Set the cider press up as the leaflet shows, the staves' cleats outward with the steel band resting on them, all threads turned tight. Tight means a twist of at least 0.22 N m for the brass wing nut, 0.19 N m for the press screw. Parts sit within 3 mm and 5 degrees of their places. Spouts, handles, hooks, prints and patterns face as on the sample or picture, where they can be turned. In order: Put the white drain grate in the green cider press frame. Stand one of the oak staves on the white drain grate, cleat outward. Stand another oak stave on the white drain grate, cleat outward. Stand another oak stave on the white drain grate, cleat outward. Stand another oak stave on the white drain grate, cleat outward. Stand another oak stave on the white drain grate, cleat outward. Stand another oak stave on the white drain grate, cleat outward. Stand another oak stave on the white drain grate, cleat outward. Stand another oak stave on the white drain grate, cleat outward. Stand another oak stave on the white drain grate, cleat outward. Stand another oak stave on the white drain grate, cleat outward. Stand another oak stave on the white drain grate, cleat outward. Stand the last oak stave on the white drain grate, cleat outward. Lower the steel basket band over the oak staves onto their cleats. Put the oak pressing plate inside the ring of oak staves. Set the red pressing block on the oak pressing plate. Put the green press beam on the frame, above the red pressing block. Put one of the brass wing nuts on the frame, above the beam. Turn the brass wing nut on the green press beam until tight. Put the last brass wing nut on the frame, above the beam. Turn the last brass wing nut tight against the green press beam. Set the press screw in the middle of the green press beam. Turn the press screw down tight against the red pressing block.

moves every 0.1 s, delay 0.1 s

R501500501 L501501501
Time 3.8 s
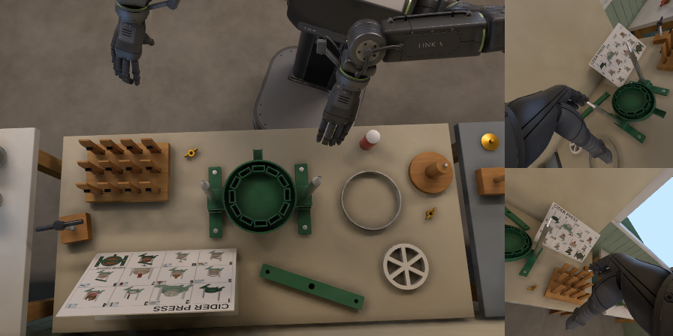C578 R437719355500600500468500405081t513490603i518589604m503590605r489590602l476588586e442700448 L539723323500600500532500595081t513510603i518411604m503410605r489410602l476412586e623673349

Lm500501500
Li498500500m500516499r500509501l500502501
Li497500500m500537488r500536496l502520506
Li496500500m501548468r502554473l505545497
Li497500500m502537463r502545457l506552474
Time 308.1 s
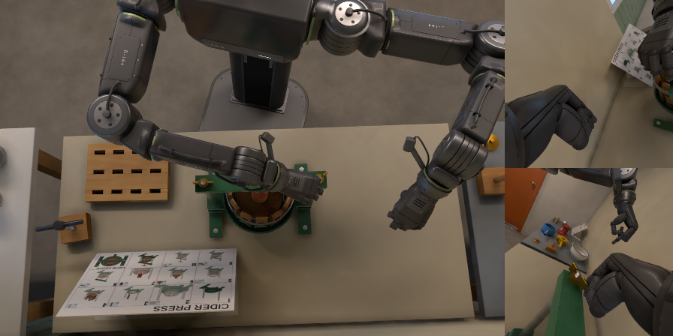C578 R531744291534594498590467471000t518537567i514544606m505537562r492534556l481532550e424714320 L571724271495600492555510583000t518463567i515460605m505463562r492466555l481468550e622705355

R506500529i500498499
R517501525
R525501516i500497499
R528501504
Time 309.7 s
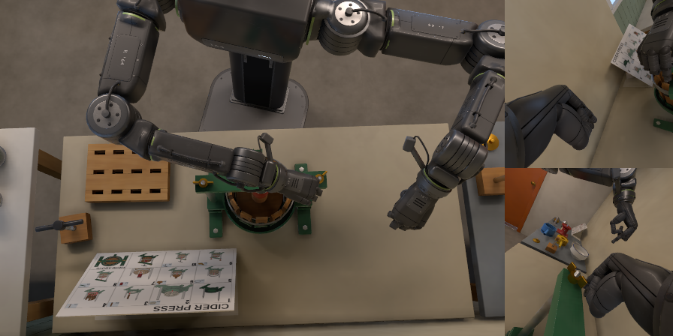C578 R532745289534594499590467471000t518537568i514545606m505537562r492534556l481532550e425714319 L572724271495600492555510583000t518463567i515460605m505463562r492466555l481468550e622705355

R497500508
R497500511i501493498
R498500513i501493498
R499500514i501492497
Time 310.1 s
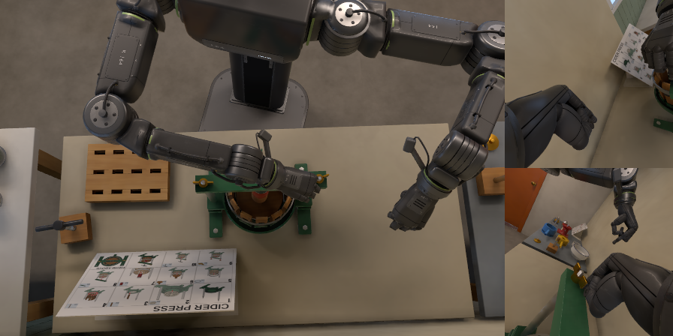C578 R531745291534594499590467471000t518537568i514545606m505537562r492534556l481532550e424714320 L571724270495600492555510583000t518463567i515460605m505463562r492466555l481468550e622705355

R499500514i501491497
R500500513i502490497
Ri502488496
Ri502488496
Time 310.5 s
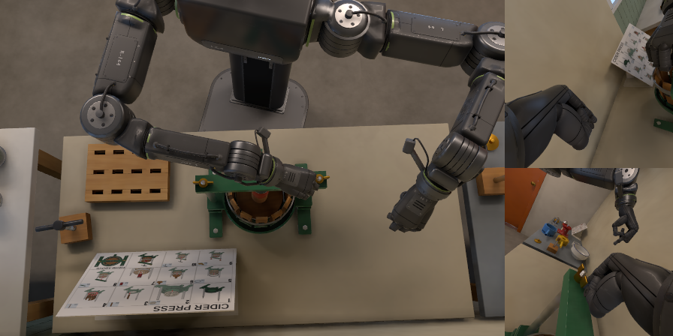C578 R530745292534594499590467470000t518537568i513546606m505537562r492534556l481532550e423713320 L571725270495600492555510583000t518463567i515460605m505463562r492466555l481468550e622705355

Ri502487496
Ri502487495
Ri502486495
R502500505i503486495
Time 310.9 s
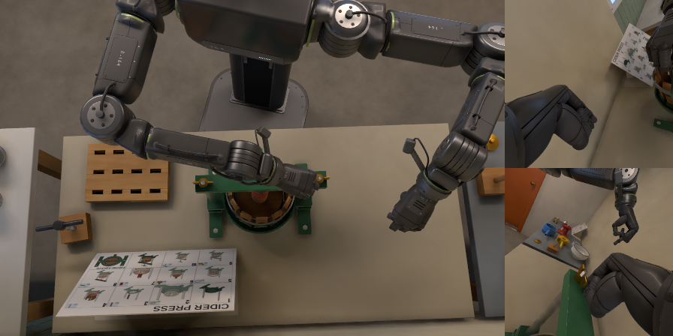C578 R531745292534594499590468470000t518537568i514545606m505537562r492534556l481532550e423713320 L571725270495600492555510583000t518463567i515460605m505463562r492466555l481468550e622705356

R503499498i503486495
R504495495i503485494
R503488496
R501478498
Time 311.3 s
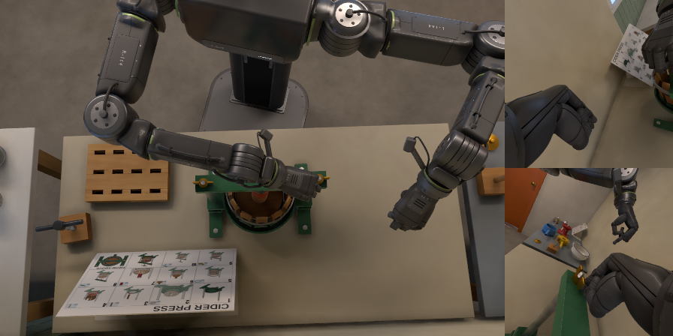C578 R532743291533594499590468471000t518537567i515535603m505537562r492534556l481532550e425713320 L572724271495600492555510583000t518463567i515460605m505463562r492466555l481468550e622705356

R499470498
R500473499i501497499
Ri499504502
R500493501i499505502
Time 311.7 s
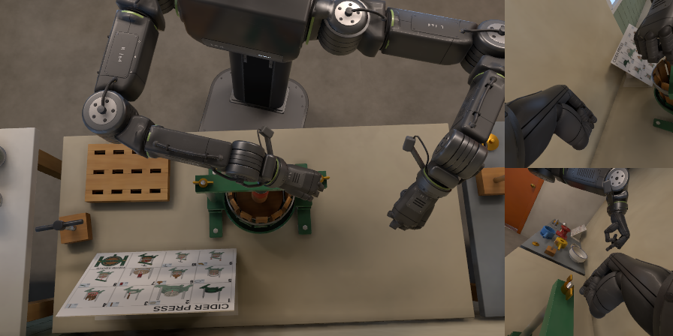C578 R532735290533594499590468471000t517537567i517534603m505537562r492534556l481532550e426709319 L571724271495600492555510583000t518463567i515460605m505463562r492466555l481468550e622705355

Ri499504502
Ri500501500
Ri499501500
Ri499502501
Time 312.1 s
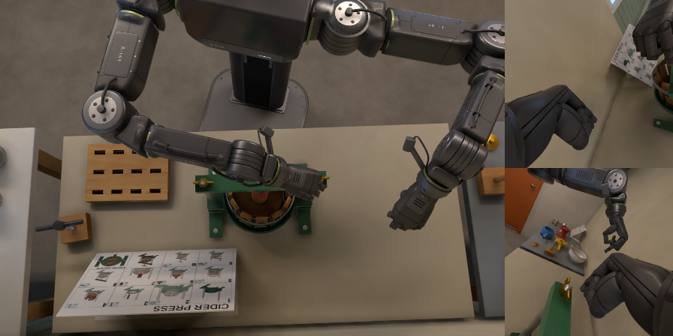C578 R532735290534594499590468471000t518537568i515537603m505537562r492534556l481532550e426709319 L571724271495600492555510583000t518463567i515460605m505463562r492466555l481468550e622705355

Rt500500510i499512504m500500506
Rt498490528i500529505m499504522
Rt496467536i501540502m499524538
Rt496457527i505539498m500545536l501500500
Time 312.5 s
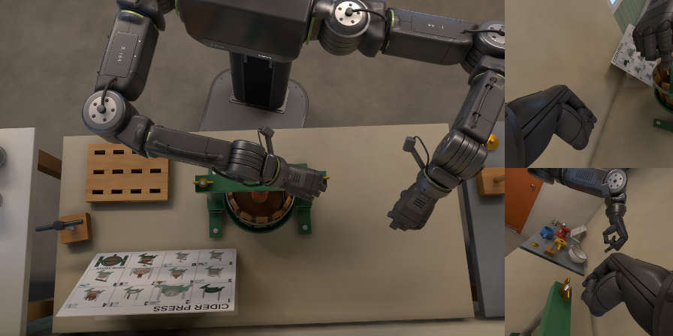C578 R532735290534594499590468471010t516529593i514563609m504540584r492534556l481532550e426709319 L571724271495600492555510583000t518463567i515460605m505463562r492466555l481468550e622705355

Rt497462510i505526496m501548521
Rt499478499m502531505
Rt499491498m501515500
hold
